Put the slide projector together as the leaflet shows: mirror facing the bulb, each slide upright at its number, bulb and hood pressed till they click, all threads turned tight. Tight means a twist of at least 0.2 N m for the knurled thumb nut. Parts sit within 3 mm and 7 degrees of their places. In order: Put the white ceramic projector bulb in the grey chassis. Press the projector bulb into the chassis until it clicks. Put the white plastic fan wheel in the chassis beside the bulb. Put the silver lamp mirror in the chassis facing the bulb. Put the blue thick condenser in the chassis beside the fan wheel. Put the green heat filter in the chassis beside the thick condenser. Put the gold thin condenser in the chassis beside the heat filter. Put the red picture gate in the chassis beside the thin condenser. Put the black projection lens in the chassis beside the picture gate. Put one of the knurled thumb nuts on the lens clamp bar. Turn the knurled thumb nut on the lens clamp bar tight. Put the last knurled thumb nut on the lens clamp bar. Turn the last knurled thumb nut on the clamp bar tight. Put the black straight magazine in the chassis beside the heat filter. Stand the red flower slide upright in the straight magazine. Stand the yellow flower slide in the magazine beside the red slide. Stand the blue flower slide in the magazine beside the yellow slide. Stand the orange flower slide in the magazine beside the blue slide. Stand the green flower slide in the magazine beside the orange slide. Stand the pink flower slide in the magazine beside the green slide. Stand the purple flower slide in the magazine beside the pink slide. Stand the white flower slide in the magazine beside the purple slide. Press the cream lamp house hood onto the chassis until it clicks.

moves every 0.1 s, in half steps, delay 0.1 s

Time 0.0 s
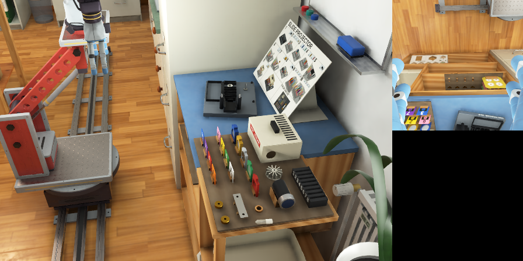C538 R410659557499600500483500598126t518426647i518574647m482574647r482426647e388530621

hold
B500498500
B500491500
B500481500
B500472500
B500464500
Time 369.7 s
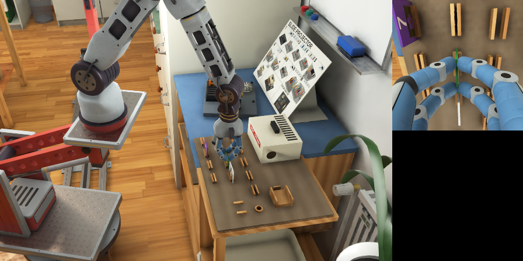C538 R522716497500600500599500517000t519492646i518507646m482507647r482492647e473575515

Ri500494497
hold
hold
R500478500
R500452502
R501434504500498498500
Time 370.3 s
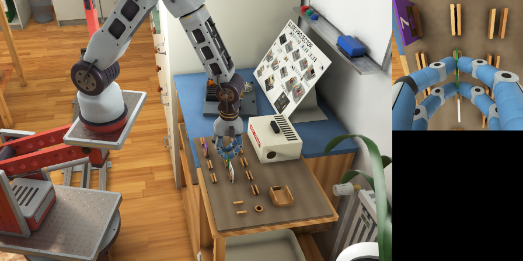C538 R522711497500600500599500517000t519492646i518507646m482507646r482493646e470572516

R500432510500496500500
R498432539500486500500
R497440573500476500500
R494458604500466500500
R492476623500458502500
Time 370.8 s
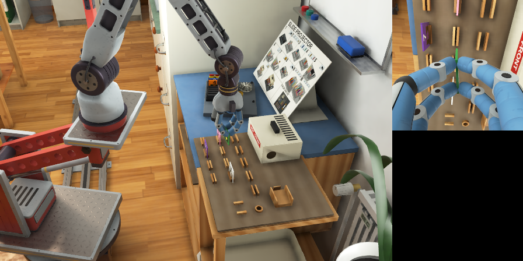C538 R521695511501600499594500533000t519492646i518507646m482507646r482493646e458564526

R492482631500454502500
R490484633502454500500
R492484633502454500500
R492484633502456502500
R492482633502456502500
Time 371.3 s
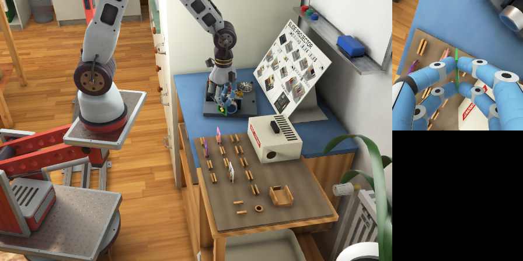C538 R519691543500600499575500566000t519492646i518507646m482507646r482493646e453561538

R492482633502454500500
R492484633502454500500
R492486631502454500500
R494484632502454500500
R494484632500456502500
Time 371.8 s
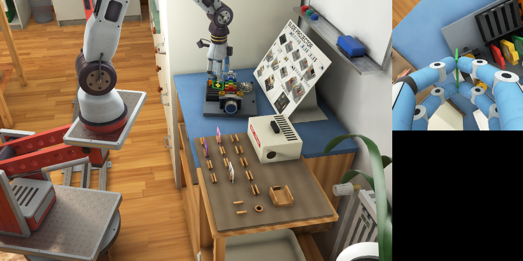C538 R517686582501600499537500593000t519492646i518507646m482507646r482493646e451562554

R493490628500456502500
R492502621502458500500
R493530588502470500500
R498558551502484500500
R501570520502492500500
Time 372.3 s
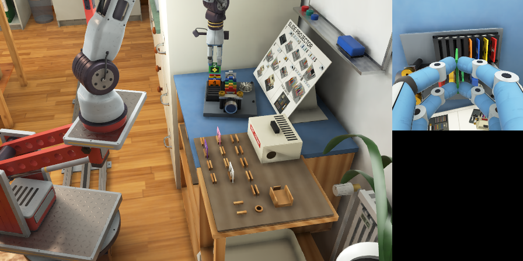C538 R516691609500600499508501600000t519492646i518507646m482507646r482493646e456567568

R501564506
R500548500
R500530498
R500518498
R500514500
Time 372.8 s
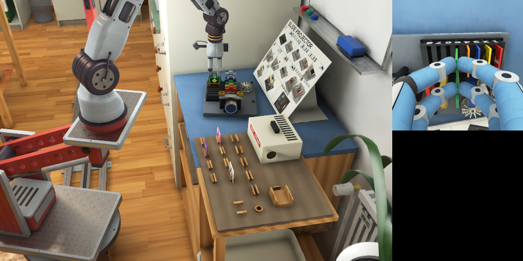C538 R516702609500600499506501600000t519492646i518507646m482507646r482493646e461571572

hold
R500502500
hold
hold
R498502500501498494500
R494504499504496483500
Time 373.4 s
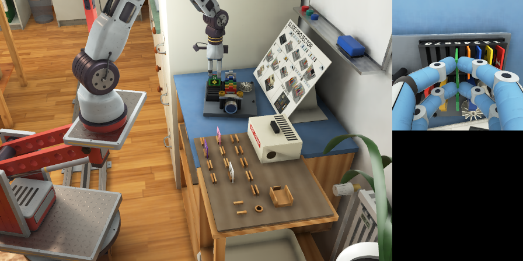C538 R516703609501600500506500600000t519492646i518507646m482507646r482493646e462572572

R490504500505494479500
R492504499501496482500
R494506501500500488500
R496508503
R498508500
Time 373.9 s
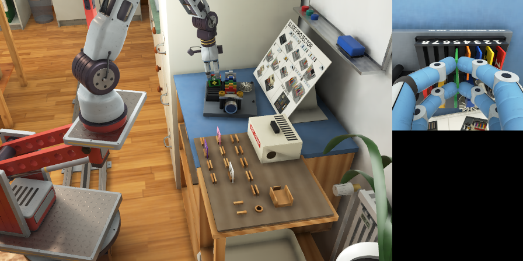C538 R514705610515599502503498600000t519492646i518507646m482507646r482493646e457570572

R496506499
hold
R498500500501498504500
R504502499499500508500
R510506498500500516500
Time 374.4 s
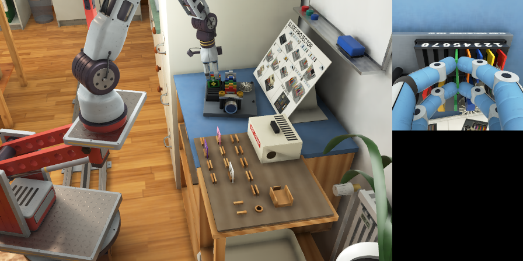C538 R513706610513599502503498600000t519492646i518507646m482507646r482493646e458570572

R512506500501500520500
R510506500502500516500
R506508501501500508500
R504510499503500504500
R502510498504500499500
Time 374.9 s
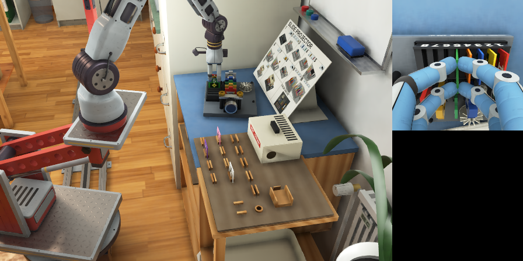C538 R515708610501600503503497600000t519492646i518507646m482507646r482492646e463573573

R501510496504500499500
R499510496504500499500
R500512498504500499500
R500510500
hold
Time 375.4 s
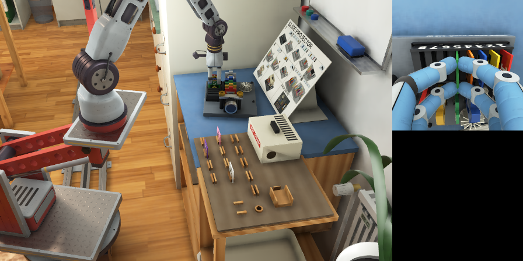C538 R515710609501600507504493600000t519492645i518508646m482507646r482492646e465574572

R500502500500498500500
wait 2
Rt500502499i500496498m500496498r500505498
Rt500501500i500499500m500499500r500501500
Rt500499500i500501500m500501500r500499500
Rt500499500
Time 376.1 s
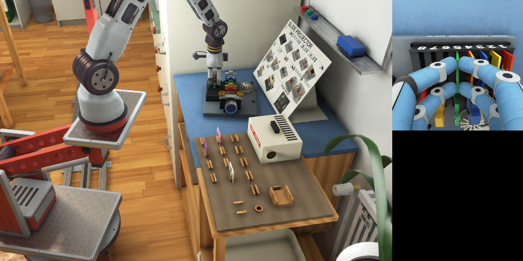C538 R515711609501600507503493600000t519492646i518509646m482508647r482492647e465574573

Rt500499500i500501500m500501500r500499500
Rt500498500i500501500r500499500
Rt500496500i500504500m500504500r500496500
hold
Rt500498500
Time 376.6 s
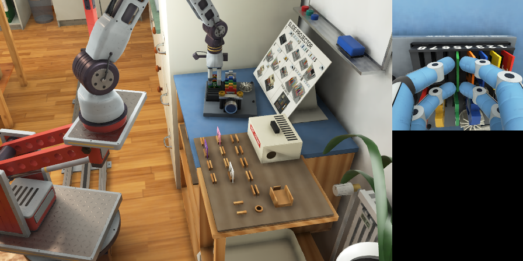C538 R515711609501600507503493600006t519489646i518511646m482510646r482489647e465574573

Ri500503500m500503500
R500500500i500503500m500503500
hold
R500500498i500503501m500503501
R500498498
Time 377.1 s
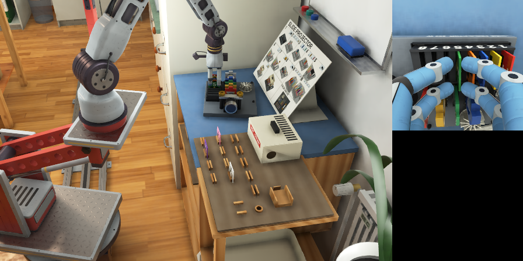C538 R515711609501600507503493600010t519487646i518513645m482512646r482487647e465574572

R499496496
R499494496
R501482496t500499500m500501500r500499500
R500464498
R500446488500506500500t500498501r500499500
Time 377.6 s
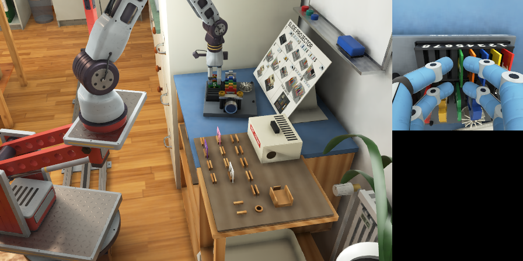C538 R515706608501600507503493600012t519487646i518515646m482514647r482486647e463572570

R501434465498518500500r500499500
R502444431498534500500
R502472394498552502500
R502496370496566503500
R501504364496570503500
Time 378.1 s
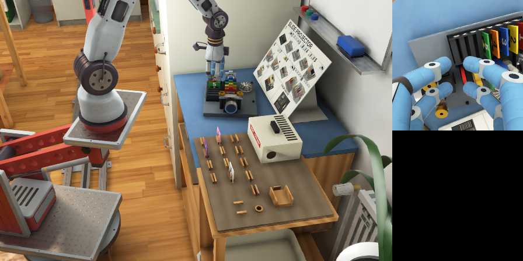C538 R516696590502600505533494594014t519485647i518515646m482515647r482485647e456565560

R501504364496570503500
R501506362496568503500
R501506362496568503500
R503504362497570505500
R504510368497566505500
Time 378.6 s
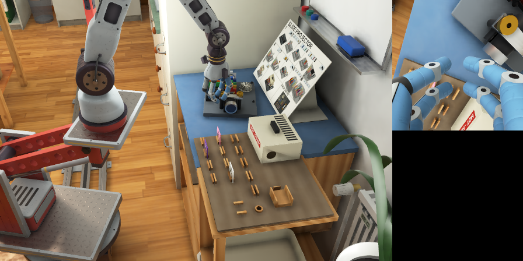C538 R516697553502600502583497555014t519485647i518515646m482515647r482485647e454562545

R502522380498560502500
R500534409498546502500
R500544449498526502500
R501540482
R501520496
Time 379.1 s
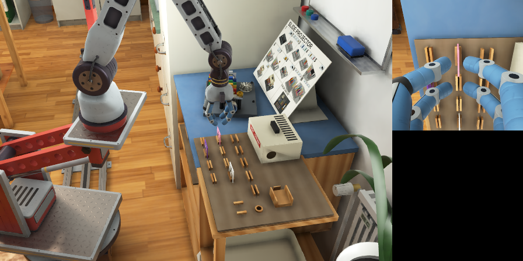C538 R516705530500600501598500517014t519485647i518515646m482515647r482485647e461565534

R500504500
hold
hold
R502516500
R502530500
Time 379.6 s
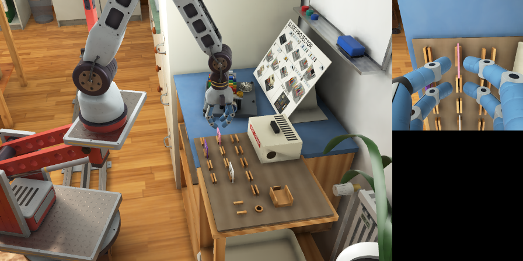C538 R516706529500600500598500518014t519485647i518515646m482515647r482485647e463566533

R502536500
R500532500
R502530500
R500524500
hold
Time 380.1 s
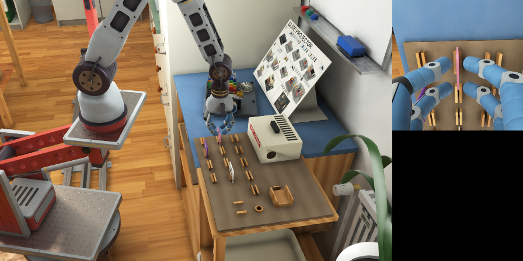C538 R516715529500600500598500518014t519485647i518515646m482515647r482485647e470570533

R500504500
hold
hold
Rt500502500i500499500m500498500r500502500
Rt500505500i500495500m500495500r500505500
Rt500505500m500495500r500505500
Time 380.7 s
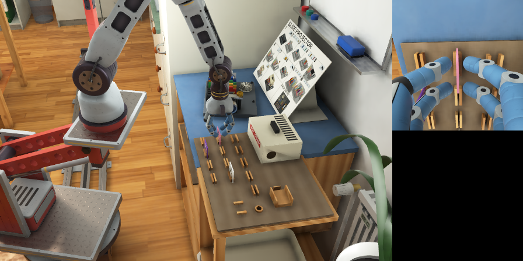C538 R516716529500600500598500518012t519486647i518515646m482514647r482486647e471571533

Rt500505500i500495500m500495500r500505500
Rt500505500i500495500m500495500r500505500
Rt500505500i500495500m500495500r500505500
Rt500501500i500498500m500499500r500505500
Rt500504498i500495497m500494497r500506497
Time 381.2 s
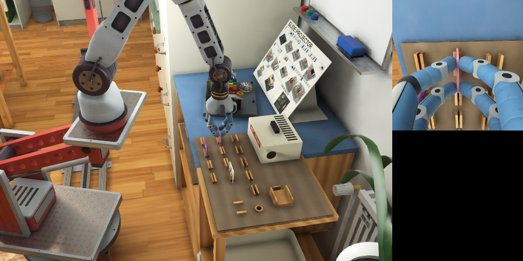C538 R516716529500600500598500518000t519493647i518509647m482508648r482492647e471571533

Rt500506496i500491495m500490495r500509495
hold
Rm500491496r500508496
Rt500505498i500492497
Ri500493497
R500496500
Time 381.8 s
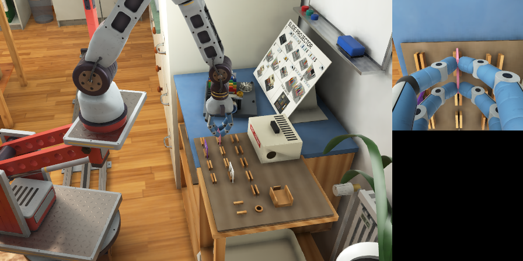C538 R516716529500600500598500518000t519493646i518508646m482508647r482493646e471571533

R501478504
R500456512500496498500
R498440541500480500500
R499434571500464500500
R499438599500450500500
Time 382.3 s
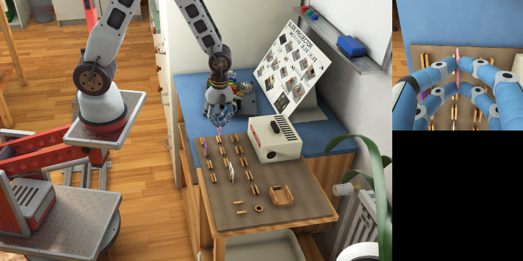C538 R516706535500600500596500527000t519493646i518508646m482508647r482493646e464566535

R497442614500442500500
R498446620500438502500
R498444620500438502500
R498446622500438502500
R498444622502440500500
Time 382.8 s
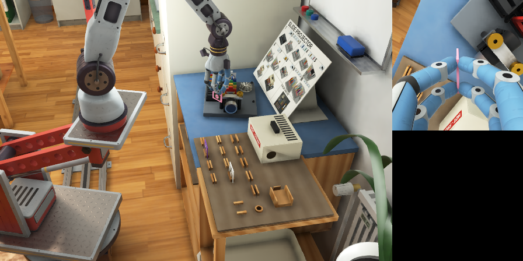C538 R516691566500600499568501573000t519493646i518508646m482508647r482493646e452561547

R498446622502440500500
R498448620502438502500
R498460618502440502500
R498478608502446502500
R499518571500464500500
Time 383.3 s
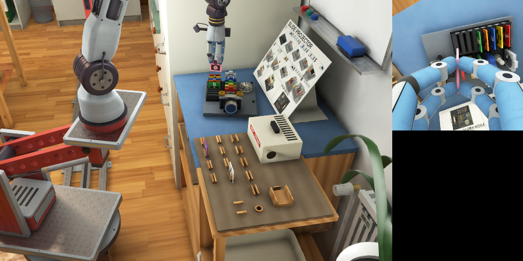C538 R516678598500600500519500598000t519493646i518508646m482508647r482493646e448561558

R499556533500482500500
R500572510
R500572502
R500570498
R500564498
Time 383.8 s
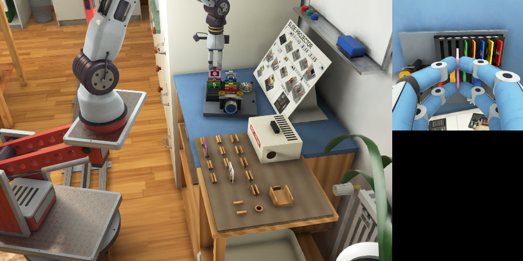C538 R516693605500600499506501600000t519493646i518508646m482508647r482493646e456567566

R500548500
R500530500
R500520500
R500514500
R500508500
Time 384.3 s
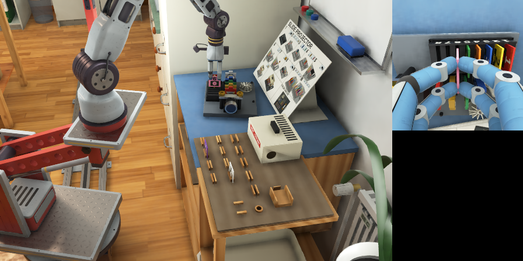C538 R516703605500600500506500600000t519493646i518508646m482508647r482493646e462571570

hold
hold
hold
R498500498501500494500
R494502499500498484500
R490504500499498480500
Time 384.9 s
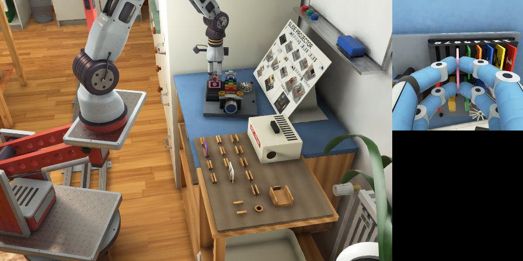C538 R516704605501600500506500600000t519493646i518508646m482508647r482493646e461571570

R490506500499500482500
R492506501500500488500
R496508501
R498508500
R496504501
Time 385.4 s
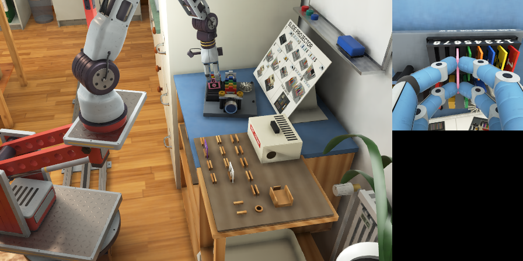C538 R514705605514599500505500600000t519493646i518508646m482508647r482493646e458569571

R496502501
R500502500500500502500
R504504499499500508500
R508504499500500516500
R512506498501500520500
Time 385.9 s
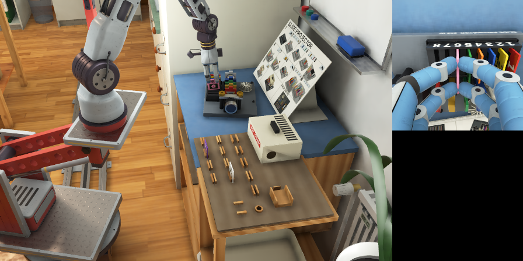C538 R514706605510599499505500600000t519493646i518508646m482508646r482493646e460571571

R510508498500500516500
R506510501502500510500
R504510499503500504500
R502508498504500499500
R499508496506500499500
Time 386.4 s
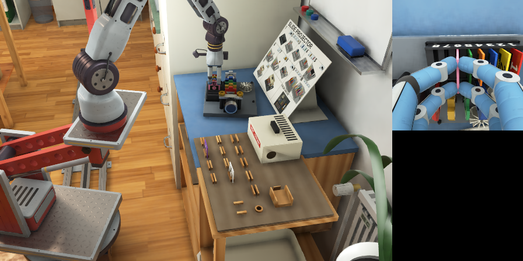C538 R515709605500600501505499600000t519493646i518508646m482508647r482493646e464573571

R499510496
R502512498502500500500
R500510500
R500506500
hold
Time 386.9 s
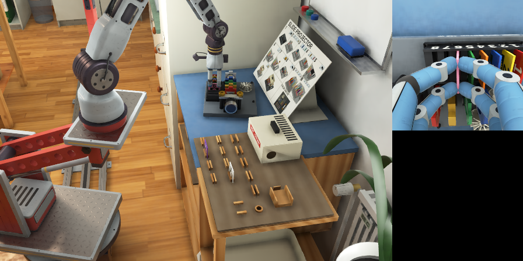C538 R515711605501600504505496600000t519493646i518508646m482508647r482493646e466574571

hold
hold
Rt500503499i500497499m500495498r500504498
Rt500501500i500499500m500499500r500501500
Rt500499500i500501500m500501500r500499500
hold
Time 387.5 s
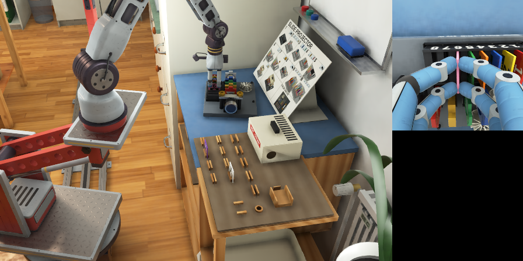C538 R515711605501600504505496600000t519493647i518509646m482508647r482492647e466574571

Rt500499500i500501500m500501500r500499500
Rt500498500i500501500m500501500r500499500
Rt500495500i500505500m500506500r500495500
Rt500494500i500508500m500508500r500494500
Ri500509500m500508500
R500500500i500508501m500507500
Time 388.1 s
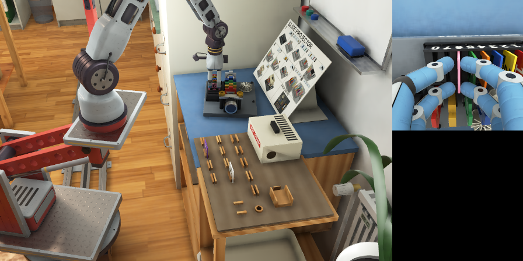C538 R515711604501600504505496600009t519487647i518512646m482511646r482488647e466574571

Ri500508501m500507501
hold
Ri500507502
Ri500507503m500506502
R500500500i500507503
hold
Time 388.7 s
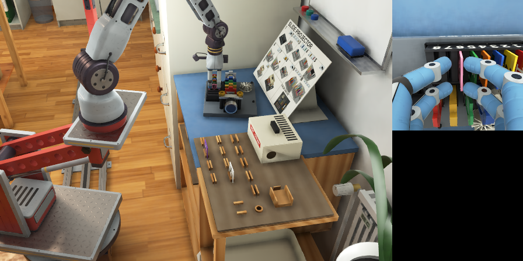C538 R515711604501600504505496600014t519485647i518515645m482515645r482485647e466574571

R500498498i500507503m500505502
R500494498m500504502
R500482498
R500466500i500504501m500501501
R499448496i500498500m500497500
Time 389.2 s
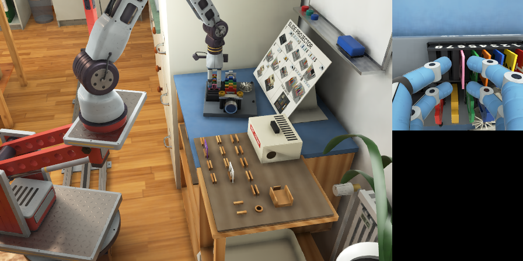C538 R515709603500600504505496600020t519485647i518521648m482519648r482485647e464573570

R499436492500504500500i500494499m500496499
R497438470500514500500i500493498m500496499
R494456432500528500500
R489480401500540500500
R488500384498548502500
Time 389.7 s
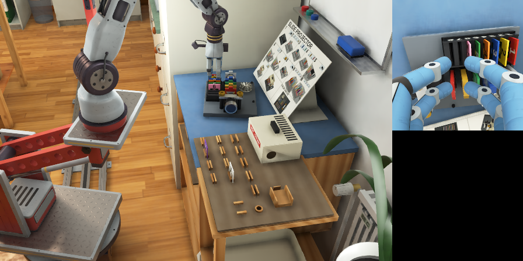C538 R514694593502600504520496598015t519485647i518516647m482516647r482485647e454564558

R487512377498552502500
R487514375498552500500
R485512375496552501500
R487514375496552503500
R487514375498552502500
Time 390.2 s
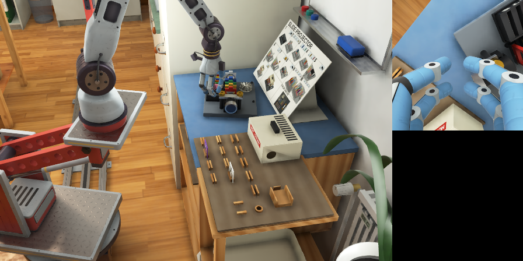C538 R511697563502600503559497581014t519485647i518515647m482515647r482485647e451561547

R487514377498552500500
R485514375496552501500
R487514375496552503500
R487514378498550502500
R489514388498546502500
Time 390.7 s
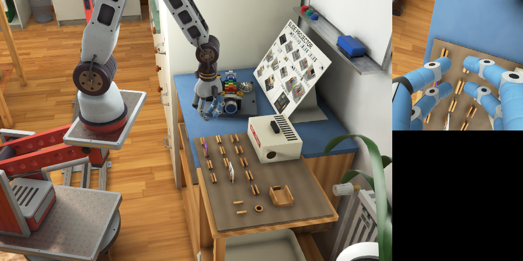C538 R506700530501600501590499544014t519485647i518515647m482515647r482485647e451560534

R491520414496536503500
R496528450496520501500
R499526478498508500500
hold
hold
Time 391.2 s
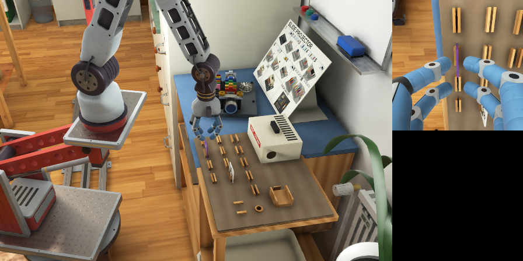C538 R504706511500600500598500518014t519485647i518515647m482515647r482485647e456563524

hold
R502516500
R500530502
R500536502500502500500
R500532502
